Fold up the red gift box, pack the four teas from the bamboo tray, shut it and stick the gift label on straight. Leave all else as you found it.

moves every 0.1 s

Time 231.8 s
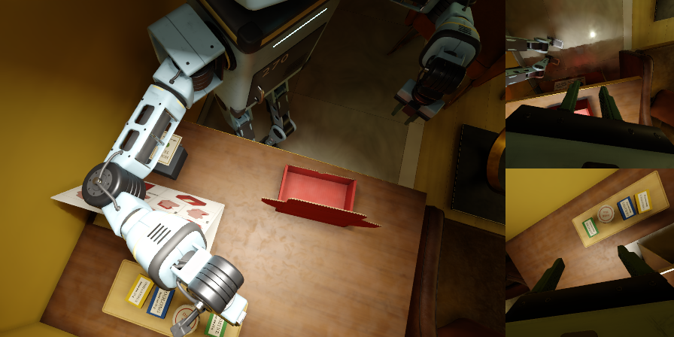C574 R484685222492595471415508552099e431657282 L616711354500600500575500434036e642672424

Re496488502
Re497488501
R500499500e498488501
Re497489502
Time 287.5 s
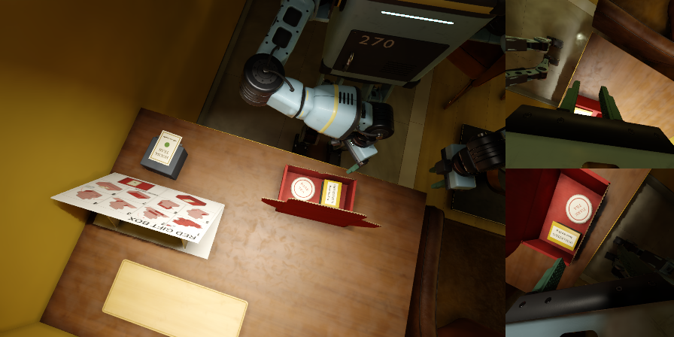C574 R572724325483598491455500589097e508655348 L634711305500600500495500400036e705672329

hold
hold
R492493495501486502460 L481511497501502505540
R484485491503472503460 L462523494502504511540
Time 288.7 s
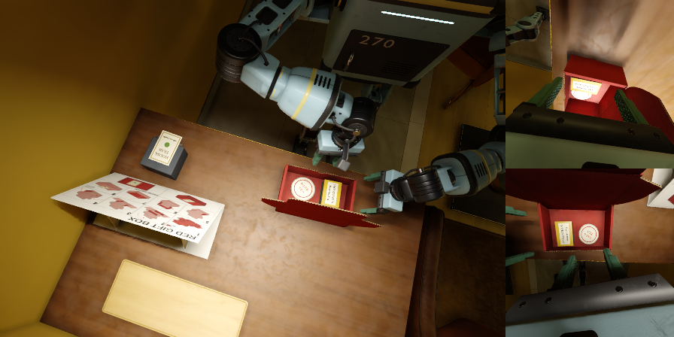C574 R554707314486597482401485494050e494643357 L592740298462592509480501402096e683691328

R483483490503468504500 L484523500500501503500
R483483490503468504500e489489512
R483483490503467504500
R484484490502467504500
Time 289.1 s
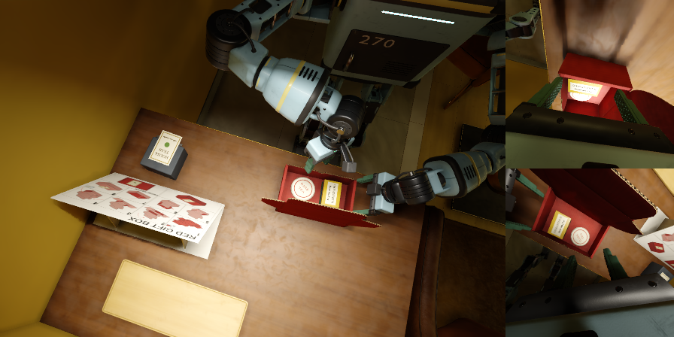C574 R546699310490597480418480447050e489639363 L590744298460591508479500402096e679694329

R484485490503468505500
R485484489503468505500
R489486489503467504500
R493488487503468504500e499495502 L500500500
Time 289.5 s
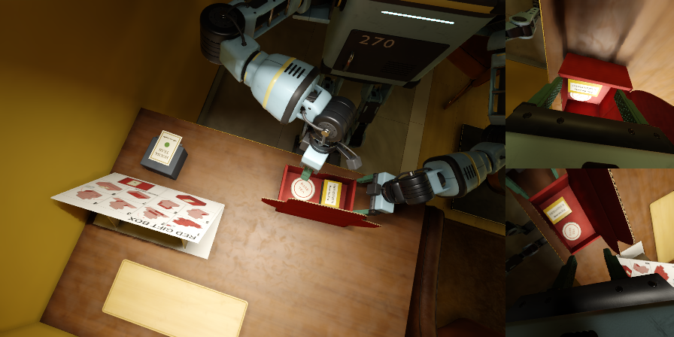C574 R541693305494598479455479413050e486638366 L590744298460591508479500402096e679694329

R499488482502473503500e507494495
R506489476502478503500e514496487
R519493469501488502500e526497477
R529499466e533500472
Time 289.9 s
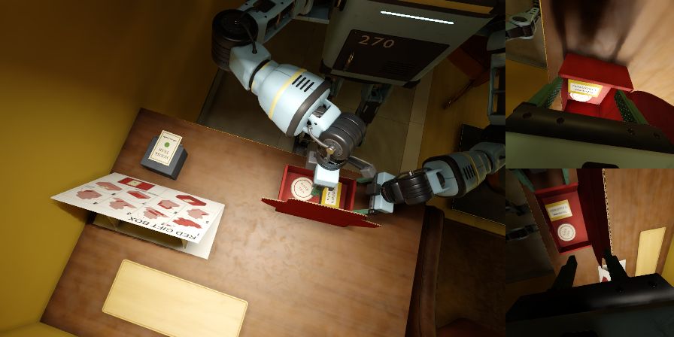C574 R544689295496598481479480404050e493636360 L589744298461591509479500402096e679694329

R522499478
hold
R499500500499500500500
R499500501
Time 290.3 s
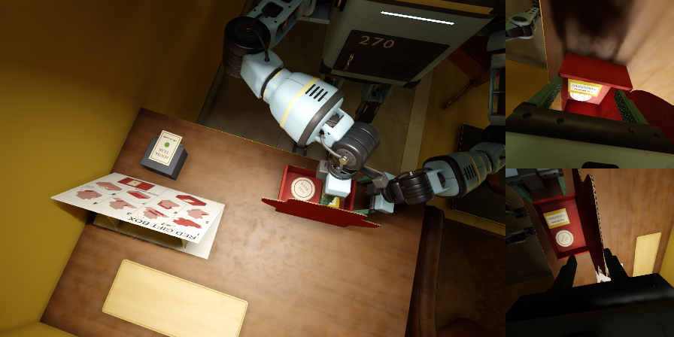C574 R550689290496598480480480404050e499636356 L589744298460591508479500402096e679694329

hold
hold
hold
R500500500 L501500499
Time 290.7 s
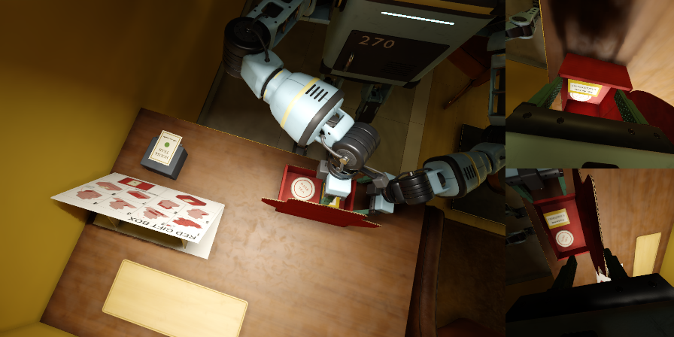C574 R550689290496598480480479404050e499636356 L590744298460591508479500402096e679694329

hold
hold
hold
R498512492497500501496 L500507500
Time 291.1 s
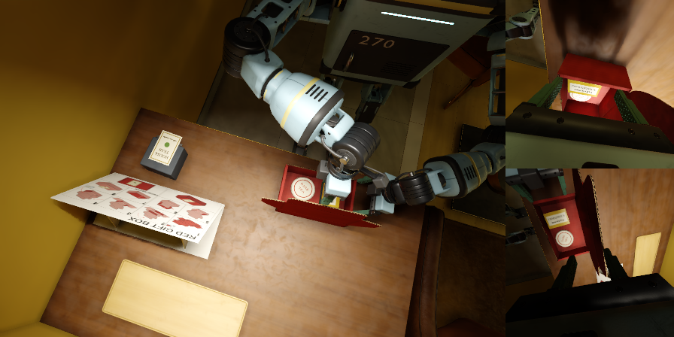C574 R550689289496598479480479404050e499636356 L590744298460591508479500402096e680694329

R496525485495500501480 L500514501
R497528486496500500500 L500515501
R499525492499500500468 L500510499
R500528497 L500509499
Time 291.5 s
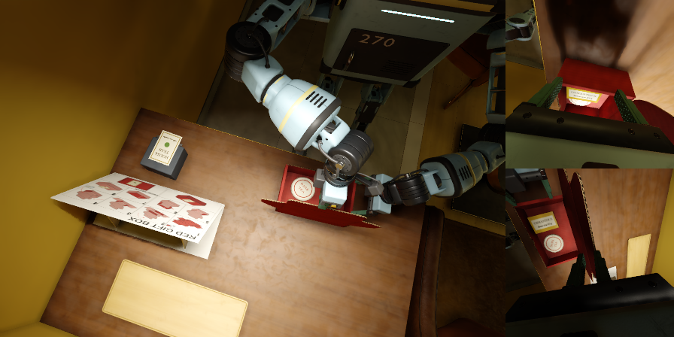C574 R549693283494595471480470407010e499640355 L590749299460591508479500402096e679696330

R500531501 L499507498
hold
R499504497499500500500
R500501498488500503500e492495507 L501505498
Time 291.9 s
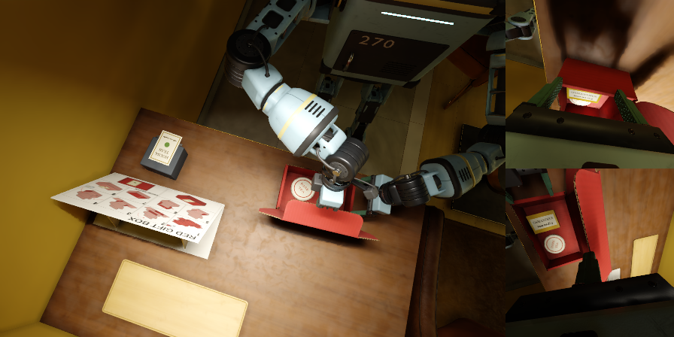C574 R549701284493596471480470407000e499643354 L590749299460591510479501402096e679696330

R499504497477500505500
R499507497472499506500
R499509497472499506500
R499510496472500506500
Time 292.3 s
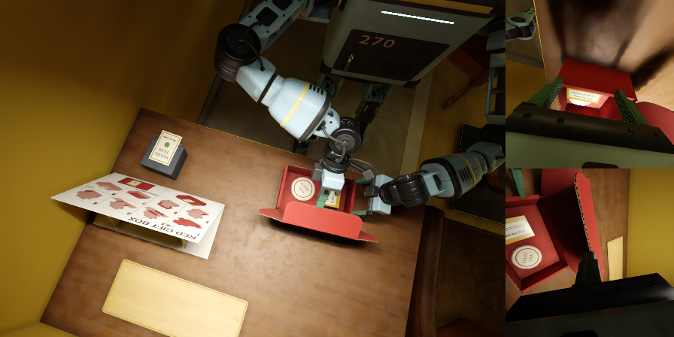C574 R549704283486574435485433427000e493644358 L590749298460591510479501402096e679696330

R499510495471500506500
R498512494471500506500
R498513493471500506500e504530497
R498513492472500506500e508531495
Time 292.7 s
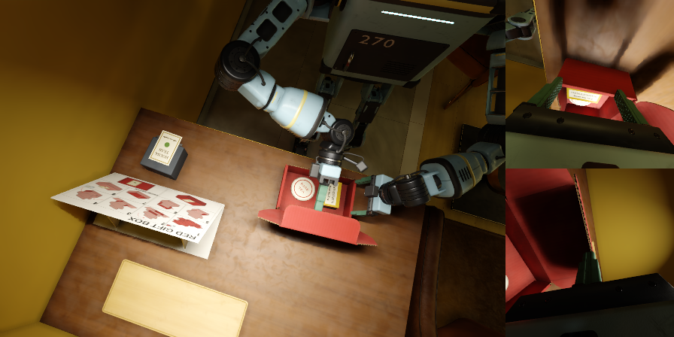C574 R548708280481538409492407463000e493656357 L590749298460591510479501402097e679696330

R499513492471500506500e511535495
R499515491471500506500e515538494
R499512490471500507500e520536494
R498513491471500507500e524537494
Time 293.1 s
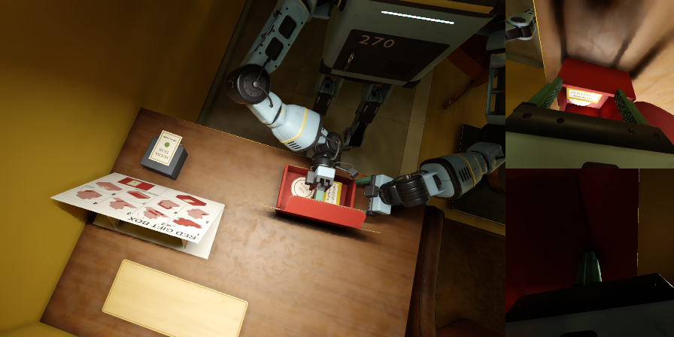C574 R547713277479500402500400500000e500671355 L590749298460591510479501402096e679696330

R499513491472499506500e524539498
R500510494483499503500e514530502
R500502500497500501500e500511504
R501492509511501498500
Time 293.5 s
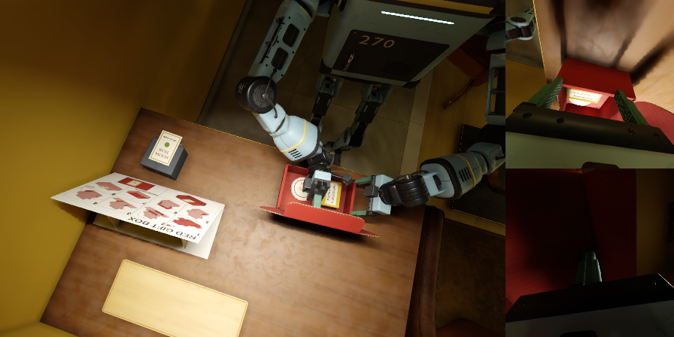C574 R547716276480477405505403523000e505683355 L590749298460591510479501402097e679696330

R502486517523501495500
R504484522529500493500e471465509
R505484524532500493500e475463508 L500504499499500500463
R506486524533500493500e480464508 L505489498
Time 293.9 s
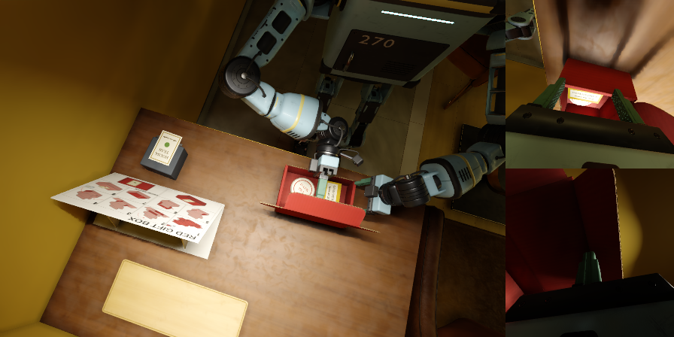C574 R549709284479515403497401486000e494669359 L590749298460591510479501402087e679696330

R506489524532500492526e485466507 L511468496499500499460
R505491518523500494500 L516452495498500500472
R502498509511499498534 L522453495
R502498508 L524454494
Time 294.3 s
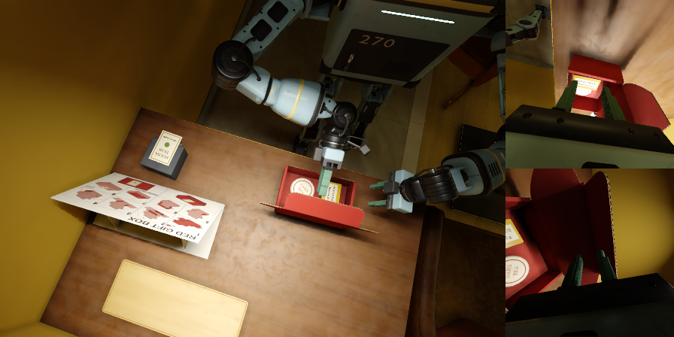C574 R551706292482547414490412454034e490659361 L598729296460591508479499402044e686689328

R503492514500500500516 L525454492
R498486523502499498500 L523456487
R489481528505498496500 L519459480500500499500
R474482523510496494500 L508470468499500498500
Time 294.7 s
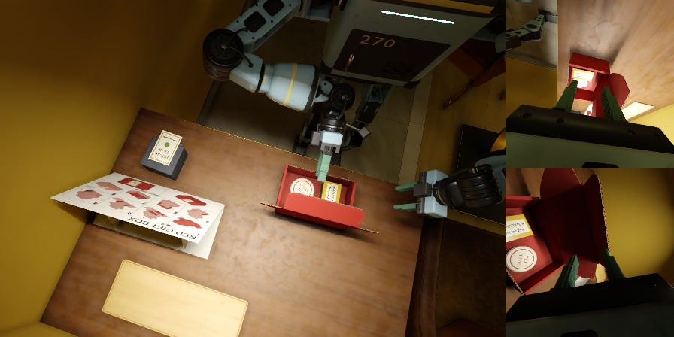C574 R548699303486552416488415449044e484656366 L607710289460591507479499402044e692679325

R460486512514493492500 L496485456498500498500
R454488505516492490500e462479560 L481502461498500498500
R453488504516492489500e471482558 L468517477498500499500
R455492502516493489500 L473518490
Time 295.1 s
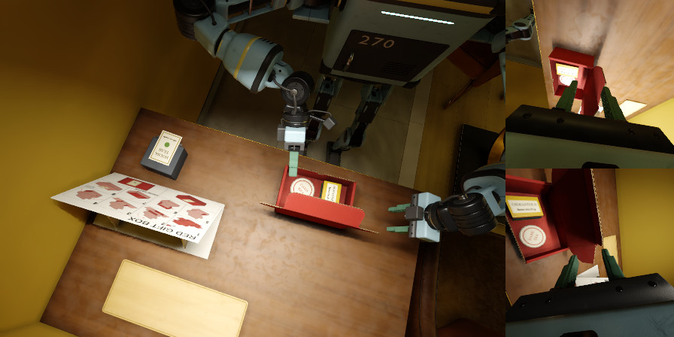C574 R528693305504571430484431429044e468648390 L598713275462592506479498402044e679674321

R459498498517494489500e489499529 L489507497
R463507492521495488500e497504508 L499502499499500500500
R469517487525496488500
R474522484526497488500
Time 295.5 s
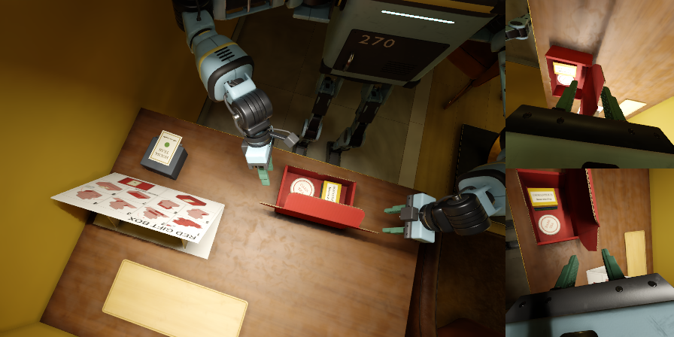C574 R512697300523588458480462410044e466648394 L598713274462592505479496402044e676674321

R480525485524498489500
R483522486521499491500
R495524486517499493500
R512530486511499495500
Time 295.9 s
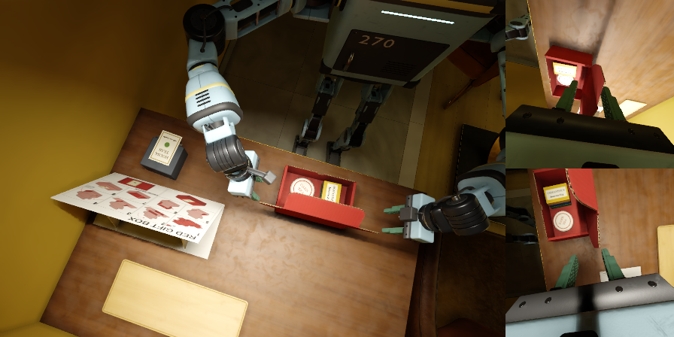C574 R508708294535592486480493402044e474651378 L597713275462593505479496402044e676675321

R516525489506500498500 L500501500
hold
R501501500
hold
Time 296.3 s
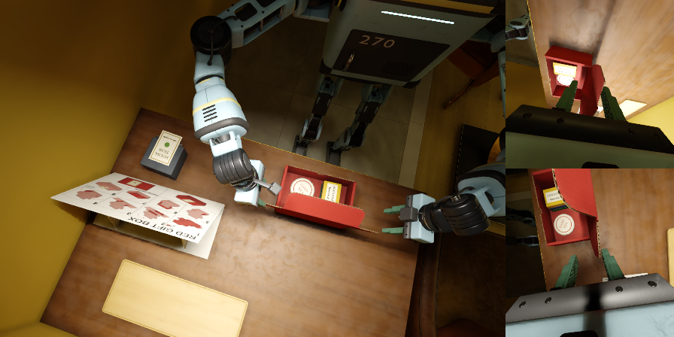C574 R511713292536593489479497402044e478654373 L597713274462593505479496402044e676675321

hold
R500501499
R500501498501500500500 L500501499501500499500
R498501495503500499500 L498502495504500499500
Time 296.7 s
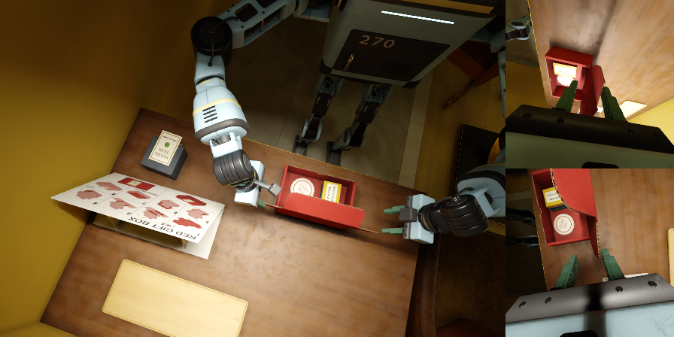C574 R511713291536593490479498402044e478654372 L597714274463593506479498402044e675674321

R497501492506501498500 L495502490506500499500
R497502491508501498500 L495502488507501498500
R497502491508501499500 L495502489507501498500
R497501491507501499500 L495502490507501498500
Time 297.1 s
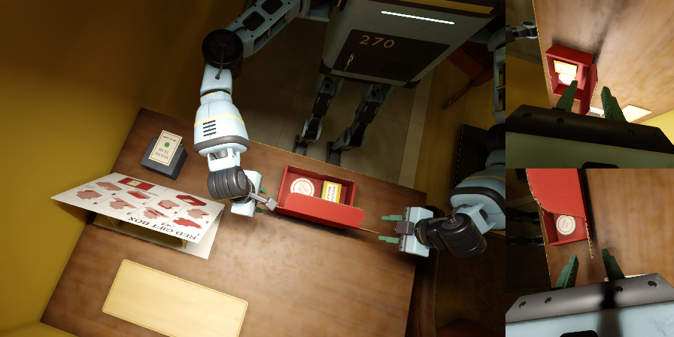C574 R510714287539592500478510403044e485656365 L595715269465592517478509403044e665671319

R497501491507501498500 L496502489507501498500
R499504492506500498492 L495504492506500498492
R504512496 L494512498
R508517500501500500485e503505497 L494518503501500499479
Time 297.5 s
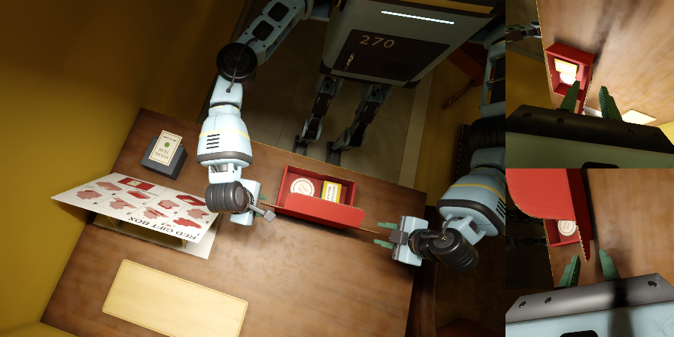C574 R511717285541591507478517404029e493658358 L593718267467591524477517404029e650666321

R507516502 L495517504
R505510501500500501478 L496511503500500500477
R502505500 L498505501
hold
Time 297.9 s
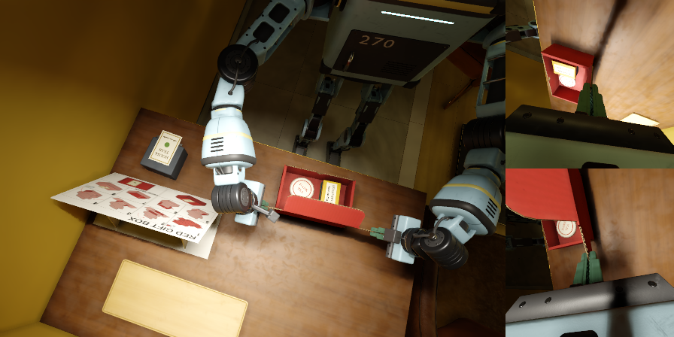C574 R513721285540591507478517404002e493659357 L592722268467591524477517404002e649668321

L499501500
R500502500
hold
R500502500500503500500 L499501500499497500500
R502502503500510501500 L500500504499490498500
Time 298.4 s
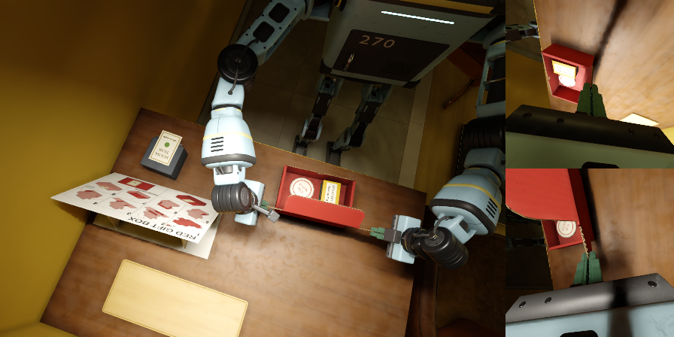C574 R513720286540591507477517404002e493659358 L592722269467591524479517404002e650669321

R503501507500517503500 L500500507499484497500
R504501509500521503500 L500500510499480497500
R507501510500527504500e478485522 L499500513498473497500
R509500512500533505500e479480523 L497500516497467496500
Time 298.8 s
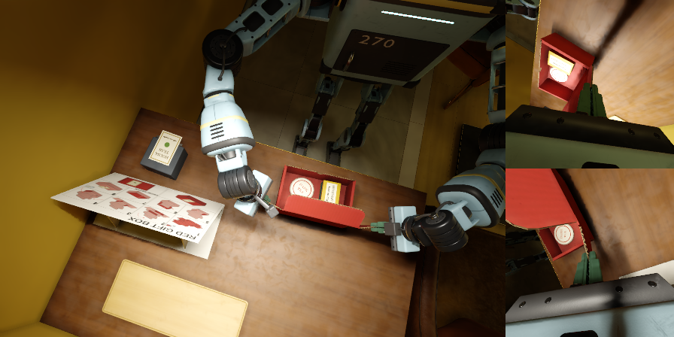C574 R514720289535594494447515416002e483655367 L592722272467594511511515402002e664675320

R511501513500534505500e482483521 L496500517497466496500e523515503
R512501512499533505500e487485517 L494501517497467497500e514515504
R513502511498532505500e492486512 L493501516496469498500e508510503
R514502511497530504500e496487507 L493502515495470499500e503508503
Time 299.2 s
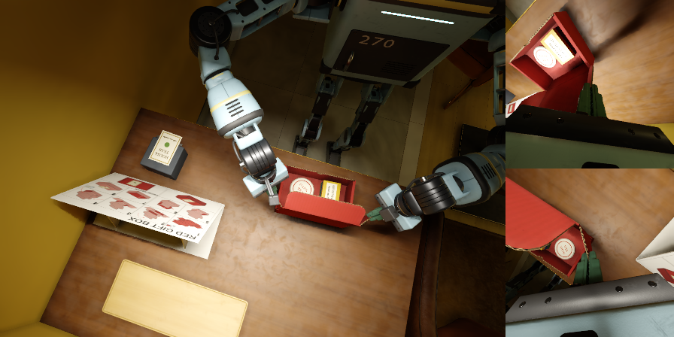C574 R518719294523595479415508447002e477648374 L590721279471595492553509416002e672680322

R514503510496528503500 L492503515494471500500
R515504510495528503500e500501501 L492504515493471501500
R516505510494529503500e500514498 L491505515493471502500
R516506509493528502500e502520495 L491506514492472503500
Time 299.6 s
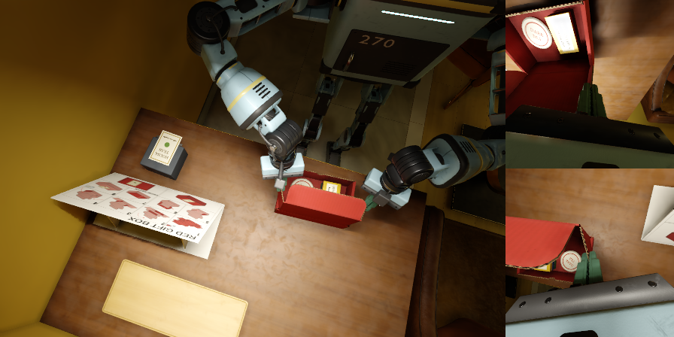C574 R524720299504593464401501490002e476648376 L587722285480593470584501446002e670683323

R516506507492527500500 L491506513492473504500
R514505505493523499500 L491506510494476504500
R510504502496515499500 L493504505497483503500
R506504502497508500500 L497504504497491502500e494500500
